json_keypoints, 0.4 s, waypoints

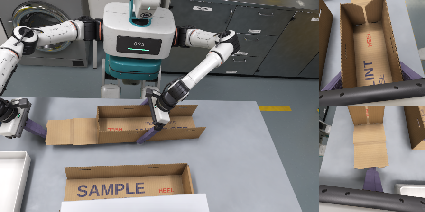R 553 -355 902, -6 48 -87, 99 -8 -11, 0. L 510 -2 899, 6 -48 -88, -99 -12 0, 120. Base. Camera 1046 -98 1775, -59 18 -79, 8 98 16
{"right": {"points": [560.0, -412.6, 1006.4, 543.2, -354.0, 902.6, 563.0, -355.7, 900.4]}, "left": {"points": [503.0, 55.8, 1003.8, 440.9, -10.2, 898.6, 579.6, 7.0, 898.7]}, "base": [0.0, 0.0, 0.000]}

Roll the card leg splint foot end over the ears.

{"right": {"points": [558.1, -370.9, 1069.5, 513.6, -297.0, 976.4, 589.0, -324.9, 955.3]}, "left": {"points": [504.7, 46.4, 988.5, 444.1, -12.9, 880.2, 577.6, 3.5, 880.1]}, "base": [-0.1, 0.1, 0.000]}
